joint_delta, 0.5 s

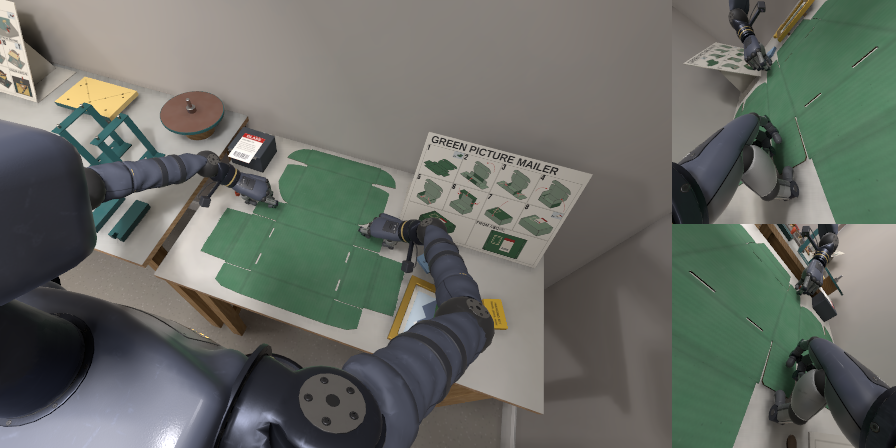R joints 51 35 -77 49 126 -48 -105, 589 -218 4, 19 12 -98, 9 99 14, 24, tips 17 19 107, 17 72 107, 6 44 74, -10 40 66, -21 39 59. L joints 53 30 -83 52 125 -42 -99, 591 151 3, 18 -12 -98, -8 99 -13, 24, tips 16 -19 108, 17 -73 108, 6 -44 74, -10 -40 66, -21 -39 60. Torso joints 810. Base. Camera 81 -221 885, 51 13 -85, 32 -95 4

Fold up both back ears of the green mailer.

R527534485592468520583497t500503499i500500500m500500501r500501500l500500500 L534526481580467516584497t501497498i500500500m500500500r500500500l500500500 B500500500
